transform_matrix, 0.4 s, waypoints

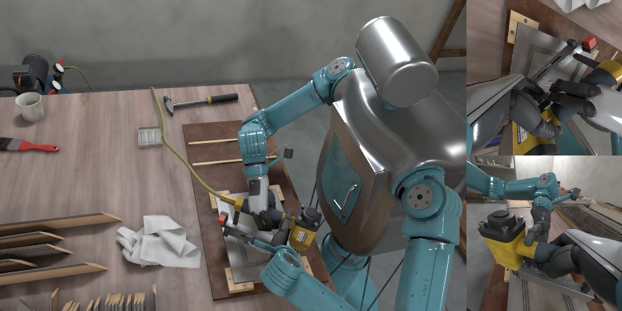R 359 106 952, -47 29 -83, 55 83 -3, 0, tips 14 44 122, 20 52 122, 5 51 121. L 338 122 961, -49 -87 0, -3 2 100, 60, tips 15 -3 124, 21 -77 125, 4 -78 125. Base. Camera 645 662 1784, -19 -69 -70, -98 19 8
right matrix: -0.685 0.554 -0.473 0.359 0.474 0.832 0.288 0.106 0.553 -0.026 -0.833 0.952; gripper: 0.000; thumb: 0.014 0.044 0.122; index: 0.020 0.052 0.122; middle: 0.005 0.051 0.121
left matrix: 0.874 -0.028 -0.486 0.338 -0.486 0.017 -0.874 0.122 0.033 0.999 0.002 0.961; gripper: 0.060; thumb: 0.015 -0.003 0.124; index: 0.021 -0.077 0.125; middle: 0.004 -0.078 0.125
base: 0.000 0.000 0.000

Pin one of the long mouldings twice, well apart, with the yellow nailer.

right matrix: -0.689 0.549 -0.473 0.358 0.471 0.836 0.283 0.107 0.551 -0.028 -0.834 0.953; thumb: 0.021 0.067 0.111; index: 0.019 0.034 0.114; middle: 0.005 0.049 0.120
left matrix: 0.874 -0.028 -0.485 0.338 -0.485 0.016 -0.874 0.122 0.032 0.999 0.000 0.960; gripper: 0.019; thumb: 0.017 -0.040 0.119; index: 0.021 -0.061 0.122; middle: 0.004 -0.072 0.124
